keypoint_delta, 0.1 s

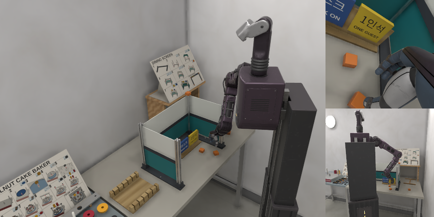R 248 1070 1398, 0 100 -2, -38 2 92, 41, tips 13 13 104, 18 66 106, 3 67 105, -11 67 102, -24 68 92. Base. Camera 1157, -3 50 87, 100 7 0

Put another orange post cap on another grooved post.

R513529493498501500502499511t500500500i500499500m500500500r500499500l500499500 B500500500
